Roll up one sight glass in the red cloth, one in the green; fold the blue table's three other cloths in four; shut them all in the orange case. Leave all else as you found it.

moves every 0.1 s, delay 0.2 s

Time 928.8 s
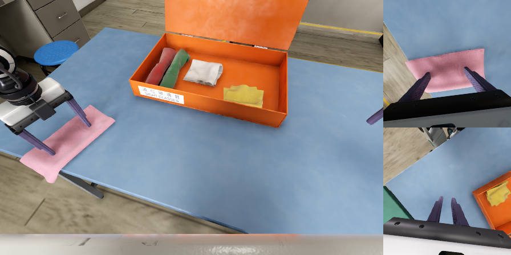C555 R590567299500600500445500584027e635517242 L410613322499600500558500582109e374513264 E500555

L497484496503500498500e488510480
L494480491505500496483e482517466
L491478486509500494500e478528450
L489478483511500492492e478540439
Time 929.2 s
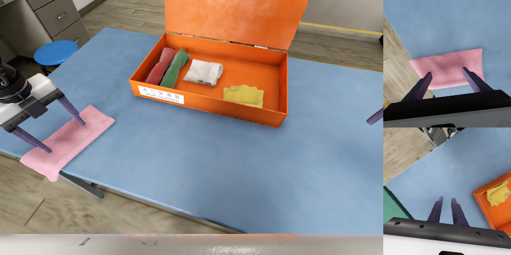C555 R590567299500600500445500584027e635517242 L409607320502600503557496582091e370516259 E500555

L487480481513500491500
L485485479513500491492
L486490479514500490500e505544432
L486496479514500490493e514543435
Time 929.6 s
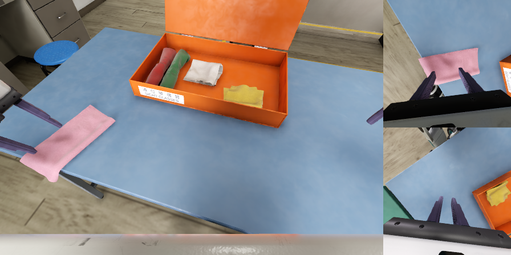C555 R590567299500600500445500584027e635517242 L404598313514597521555475579067e362532234 E500555

L485499479514500490500
L486499480514500490492
L487500478514500490500
L487500478514500490500
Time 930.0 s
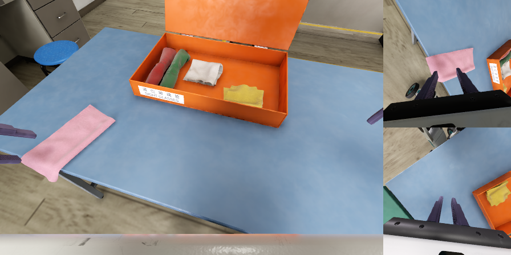C555 R590567299500600500445500584027e635517242 L397596302529585544549447570051e371554199 E500555

L487501480514501489500
L488503482514501489497e531516470
L490506485514500490500e527509475
L492510488514500491500e523507481
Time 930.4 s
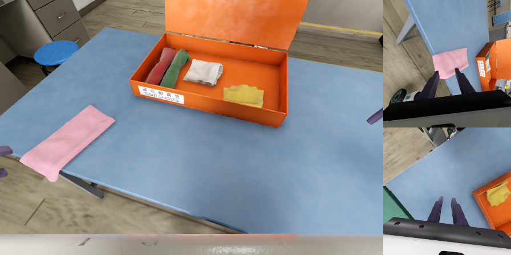C555 R590567299500600500445500584027e635517242 L392596295541570559540428557048e383564186 E500555

L494514491515500490500e516502486
L495516493515500490500e508496490
L495517494514500491500e502496495
L496517494514500491497e501501500
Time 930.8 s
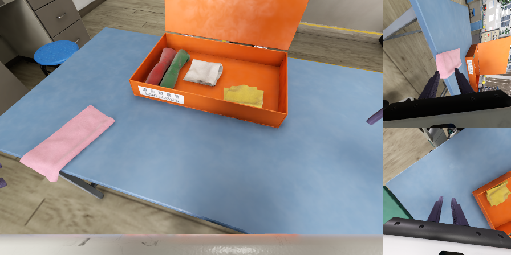C555 R590567299500600500445500584027e635517242 L388601289550548572527412539048e393567177 E500555

L497516496513500491500e501509505
L498515499512500492500e501514509
L501514501511500493496e501516511
L503513503510500494500e501516512
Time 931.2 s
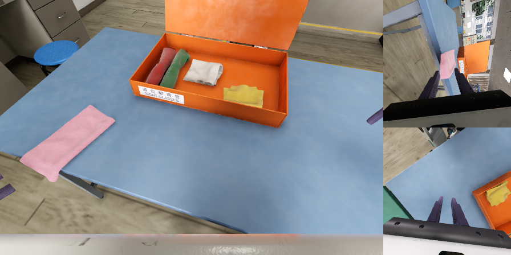C555 R590567299500600500445500584027e635517242 L387608288555525580514403520045e394568177 E500555

L503512504508500495500e501515512
L502510503506500496500e500512511
L501507502504500497500
L501505501502501498500
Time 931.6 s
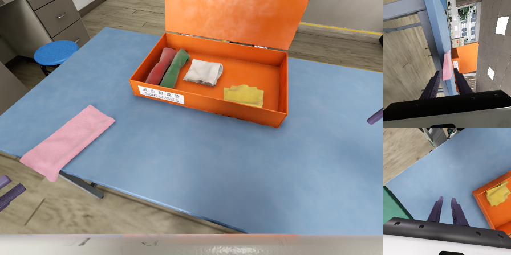C555 R590567299500600500445500584027e635517242 L388614289556507582504400505044e395576183 E500555

hold
L500500501500500500500
L500500500
hold
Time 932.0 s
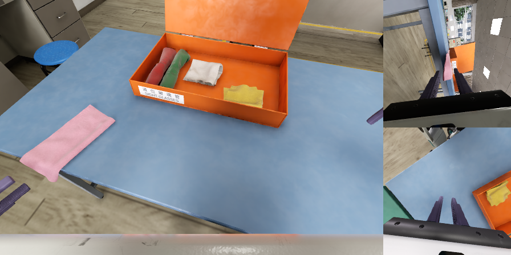C555 R590567299500600500445500584027e635517242 L388615289557504582503400503044e395578185 E500555

L500500500
hold
L500500501500500500504
L501500502e497498501
L503501505500500500508e495496502
L505502508e493496503
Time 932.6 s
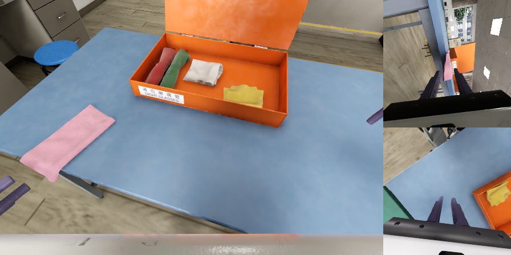C555 R590567299500600500445500584027e635517242 L388615289557504582503400503044e395578185 E500555

L506502511e495499504
L507501512500500499500e500505505
L507501511e503508505
L506501509e504508504
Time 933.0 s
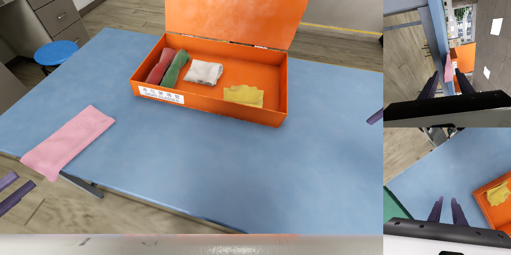C555 R590567299500600500445500584027e635517242 L390616292557504582503400503052e393577186 E500555

L505500508e504507503
L505500508e504506503
L505499508e503505503
L503499506e501503503
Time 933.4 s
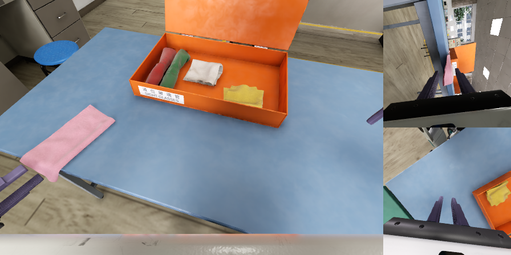C555 R590567299500600500445500584027e635517242 L393616297557503582502400503052e394580188 E500555

L502499504e500502502
Le500501501
hold
hold
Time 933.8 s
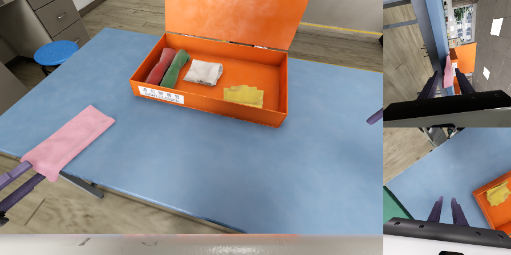C555 R590567299500600500445500584027e635517242 L394616300557503582502400503052e395582189 E500555

hold
L501500500500501501492
L502499500500501501483
L502498500500500500500
L501498500500499500474
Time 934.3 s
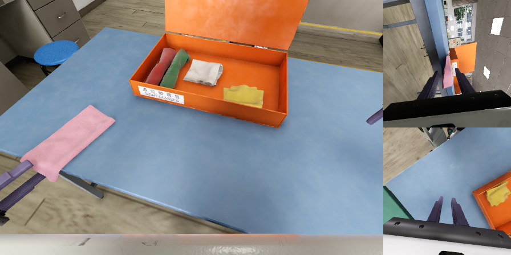C555 R590567299500600500445500584027e635517242 L395615300558504582503400503052e395581189 E500555

L500498500
L500498500500500500491
L500498500
L500498500
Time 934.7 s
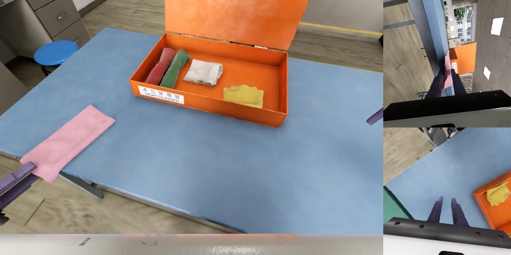C555 R590567299500600500445500584027e635517242 L395614300557504582503400503017e395581188 E500555

hold
hold
L500500500500500500491
hold
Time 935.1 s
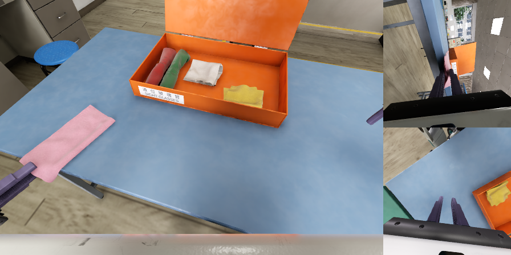C555 R590567299500600500445500584027e635517242 L395614300557504582503400503017e395581188 E500555

hold
hold
L500500500500500500495
hold
hold
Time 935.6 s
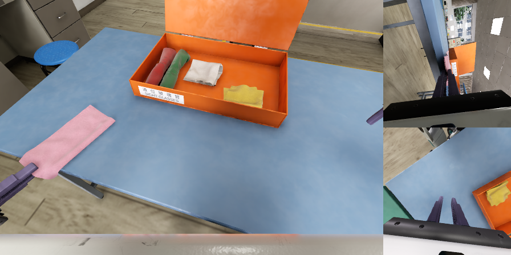C555 R590567299500600500445500584027e635518242 L395613300557503582502400502003e395581188 E500555

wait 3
L500501500
L500498499498500501500e493491496
L499494499497500502500e489484493
L499489499496500502500e488480492
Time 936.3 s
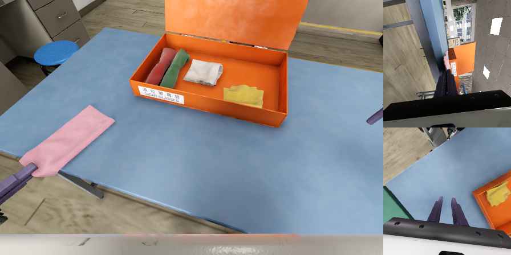C555 R590567299500600500445500584027e635517242 L395613300557504582503400503003e395581188 E500555

L500485500495500502500e486475492
L500483501495500503500e484469492
L502481502494500505500
L503478504492500506500
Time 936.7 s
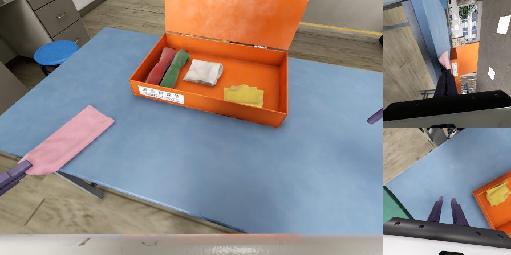C555 R590567299500600500445500584027e635517242 L395607300557513581507401511003e388568183 E500555

L503476505491500506500
L503476505490500506500
L504476506490500506500
L505476508491500507500
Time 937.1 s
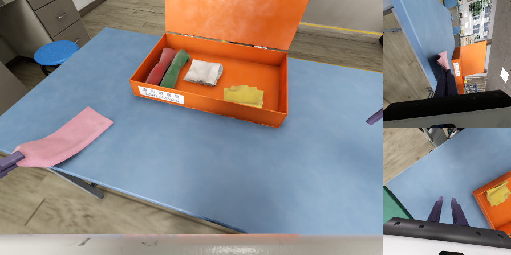C555 R590567299500600500445500584027e635517242 L396599301555527579515404522003e383557181 E500555

L507476510491500507500
L508476511490500506500e488466511
L509476513490500506500
L509476514491500507500
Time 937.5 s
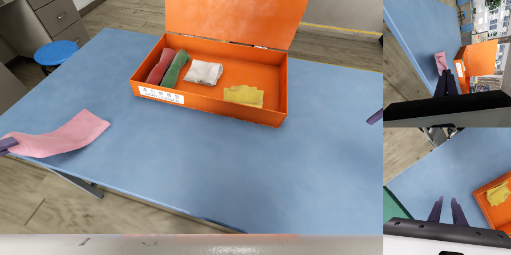C555 R590567299500600500445500584027e635517242 L399587305551546573526411538003e375536185 E500555

L510476514491500507500
L510475514491500506500
L510476515491500506500
L510477516491500506500e489491527
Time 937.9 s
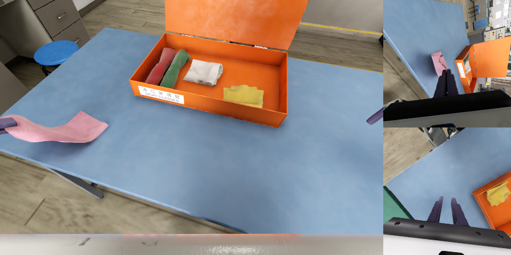C555 R590567299500600500445500584027e635517242 L402578311546560566534420549003e372525191 E500555

L511478517492500506500
L511478518492499505500
L512479518492499505500
L512478518492500505500
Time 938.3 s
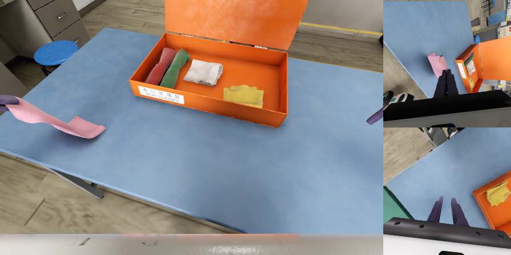C555 R590567299500600500445500584027e635517242 L407568317540572557541431559003e367520203 E500555

L512478517493500505500
L512478517494500504500
L512477518496500503500
L512476518498500502500
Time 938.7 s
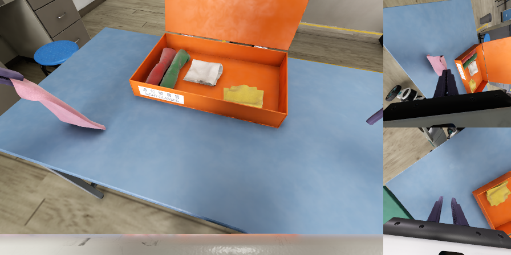C555 R590567299500600500445500584027e635517242 L412559325534581548546441566003e363526223 E500555

L512476517
L512476517e510505542
L512477516e511500537
L511479515e512497533
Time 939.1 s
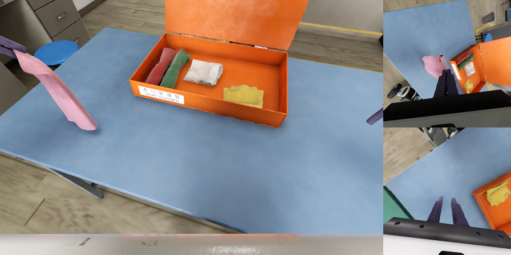C555 R590567299500600500445500584027e635517242 L418548333533583546547444568003e364534246 E500555

L508484511e509497523
L505490507e506496514
L502495504
hold
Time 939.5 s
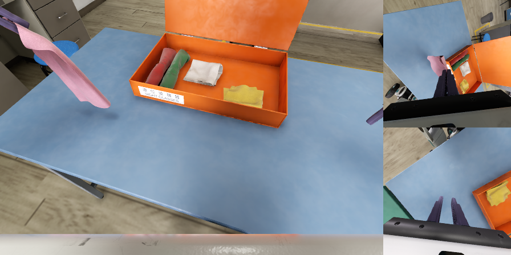C555 R590567299500600500445500584027e635517242 L422540338532583546547444568003e369534260 E500555

hold
hold
hold
L500501500499500500500
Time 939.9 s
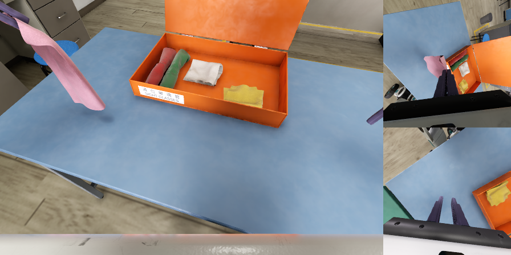C555 R590567299500600500445500584027e635517242 L422539339532583546547444568003e370533261 E500555

hold
hold
hold
hold
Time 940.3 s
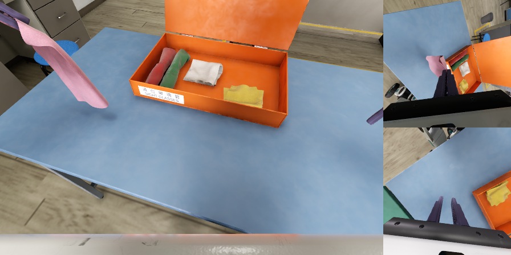C555 R590567299500600500445500584027e635517242 L422539339532583545547444568003e370533261 E500555

hold
hold
hold
hold
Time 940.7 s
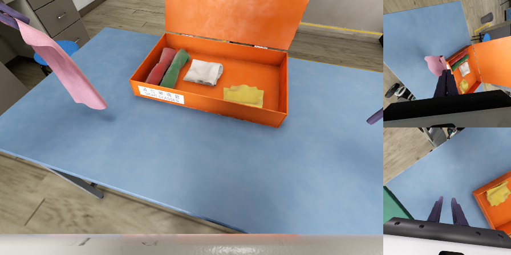C555 R590567299500600500445500584027e635517242 L422539339532583545547444568003e370533262 E500555

hold
hold
hold
hold
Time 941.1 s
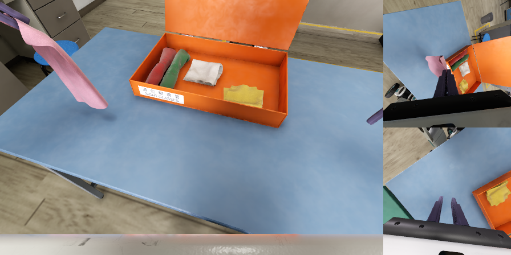C555 R590567299500600500445500584027e635517242 L422539339532583545547444568003e370533262 E500555

hold
hold
hold
hold
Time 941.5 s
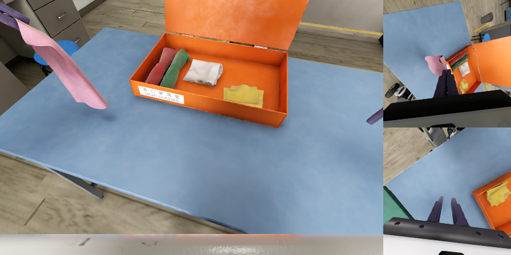C555 R590567299500600500445500584027e635517242 L422539339532583545547444568003e370533262 E500555

L505499500500498501500
L511498501500496501500
L521497503500494500500
L528496505500492500500
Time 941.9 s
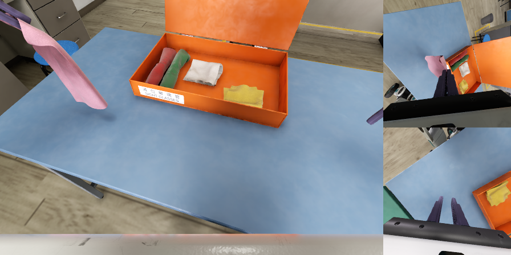C555 R590567299500600500445500584027e635517242 L424539339530583546546445570003e371533263 E500555

L533496505500490500500
L535496505500489500500
L536495506500489500500
L536495506500489500500e522484526
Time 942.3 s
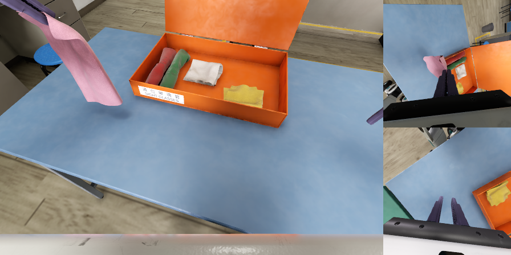C555 R590567299500600500445500584027e635517242 L436537341525583550537445575003e375532271 E500555

L536495505500488499500e523479523
L535495505500488499500e524477521
L535495505500489500500e525472518
L536495505500489500500e525470515
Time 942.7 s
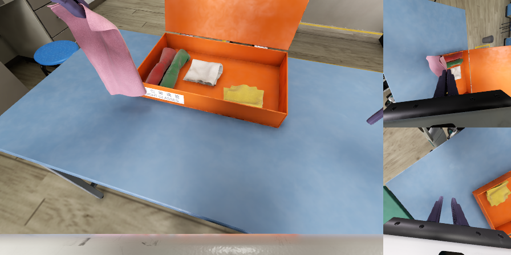C555 R590567299500600500445500584027e635517242 L452535344516583553523445580003e385525282 E500555

L536495505501489499500e531476517
L536496505501489499500e534477516
L535496504500489500500e536474513
L535495504500489500500e539476512
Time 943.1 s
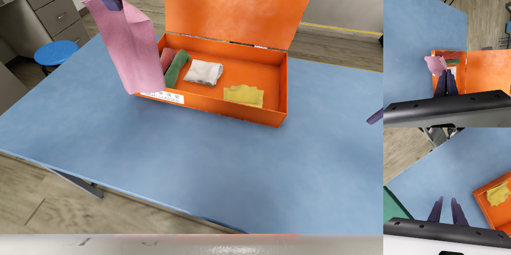C555 R590567299500600500445500584027e635517242 L467533346506583555510444583003e397513290 E500555

L533495504500489500500e538476508
L530496504500490500500e535479504
L523497503501493499500e526487503
L515498502501496499500
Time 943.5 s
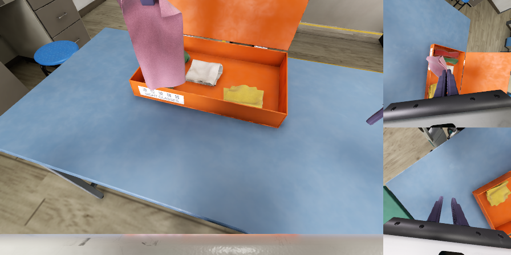C555 R590567299500600500445500584027e635517242 L483531348495583555494445583003e418500295 E500555

L506499501
hold
hold
hold
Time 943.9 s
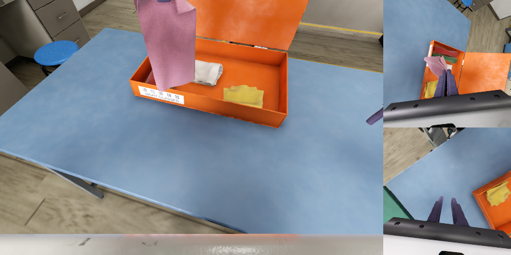C555 R590567299500600500445500584027e635518242 L487531348494583556491444582003e422499296 E500555

hold
hold
B500500496
B500500485
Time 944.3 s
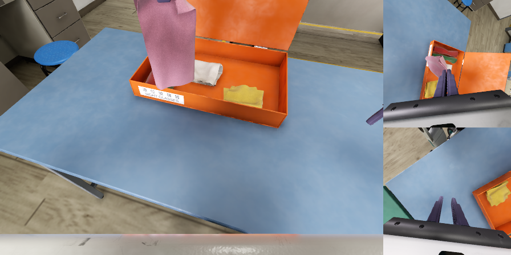C555 R590567299500600500445500584027e635518242 L487531348494583556491444582003e422499296 E500555

B500500469
R501500499 L502499500 B500500453
B500500442
R501500499 B500500435
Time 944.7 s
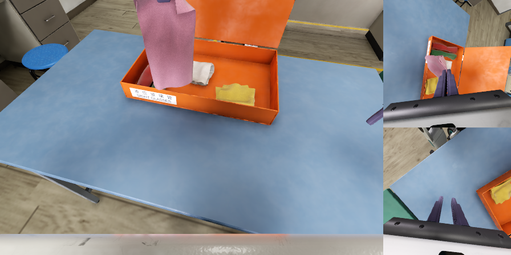C555 R590567299500600500445500584027e636518242 L488531348494583555491444583003e422499296 E500555

L501500500 B500500432
B500500433
B500500440
B500500450
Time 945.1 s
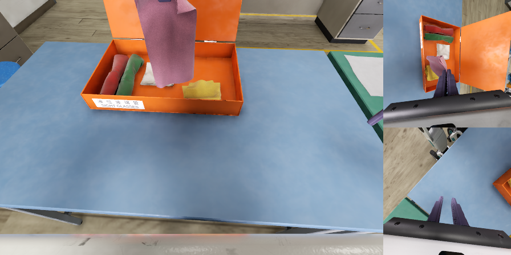C555 R590567299500600500445500584027e635518245 L488531348494583555491444583003e420499294 E500555

L499500500 B500500464
L498500500 B500500479
R499500501
hold
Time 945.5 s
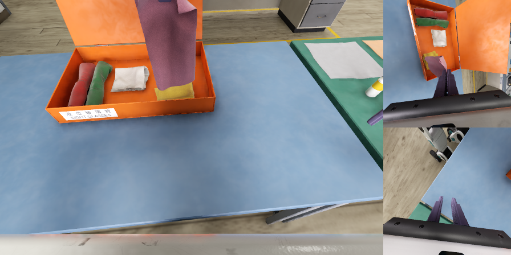C555 R590567299500600500445499584027e635518242 L488531348494583556491444582003e422499296 E500555

L499500500
hold
R500500500
hold
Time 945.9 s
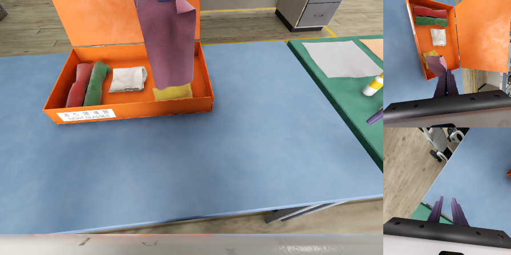C555 R590567299500600500445500584027e636518242 L487531348494583556491444582003e422499296 E500555

hold
hold
hold
hold
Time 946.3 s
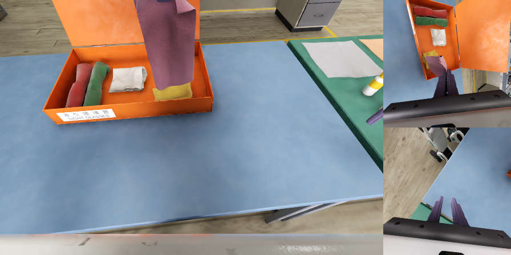C555 R590567299500600500445500584027e635518242 L487531348494583556491444582003e422499296 E500555

hold
hold
hold
hold
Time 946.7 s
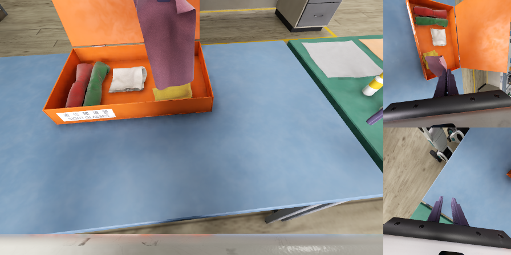C555 R590567299500600500445500584027e635518242 L487531348494583556491444582003e422499296 E500555

hold
hold
hold
hold
L500503501
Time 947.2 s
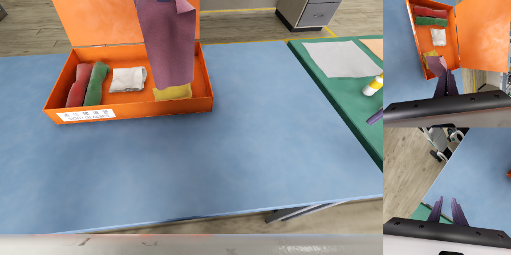C555 R590567299500600500445500584027e635518242 L487531348494583556491444582003e422499296 E500555

L501507503
L501513505
L501518506
L501521508
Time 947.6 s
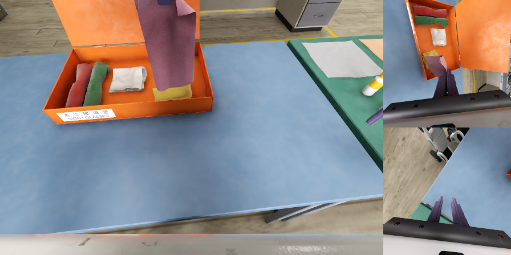C555 R590567299500600500445500584027e635518242 L488533349494583556491444582003e422500297 E500555

L502521510
L501519513
L501517516
L500515518
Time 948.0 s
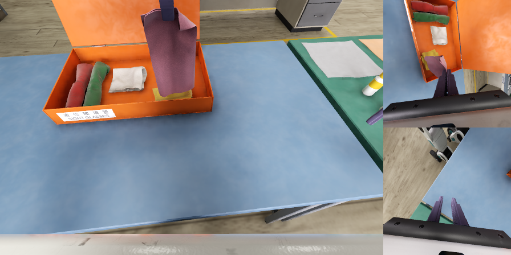C555 R590567299500600500445500584027e635518242 L488542353494583555491444583003e422504298 E500555

L501514519
L501514519
L500514519
L500513520
